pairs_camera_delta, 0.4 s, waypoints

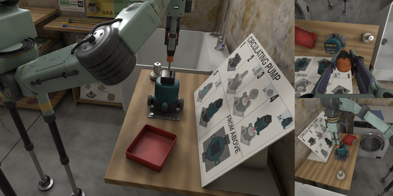R 80 -184 716, -3 80 59, 8 -59 80, 31. Base. Camera 511, 2 -80 -60

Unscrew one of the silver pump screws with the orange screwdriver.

position x=+1 y=-2 z=-1 rotation rx=+0.0 ry=-0.3 rz=-0.2 grip=-9 | base forward=+0 left=+0 turn_left=+0.0
